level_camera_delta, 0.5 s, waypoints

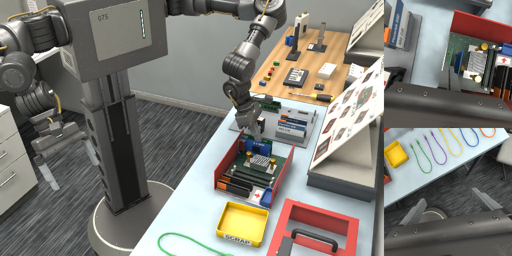R -322 624 689, 35 88 -31, -66 0 -75, 110. L 210 778 1019, 38 90 -20, -47 0 -88, 1. Base. Camera 857, -2 58 81, 100 3 0

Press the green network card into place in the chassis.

R500500500 L501497500500500500499 B500500500
